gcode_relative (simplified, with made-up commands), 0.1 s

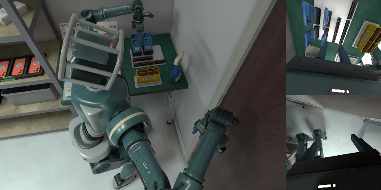R 277 -419 994, 0 0 -100, 0 -100 0, 110. L 464 374 932, 0 -1 -100, -41 -91 1, 36. Base. Camera -73 -538 1739, 30 50 -81, 84 -54 -3

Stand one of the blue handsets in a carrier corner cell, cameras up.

T2 G91 G1 X2.6 Y10.0 Z0.6
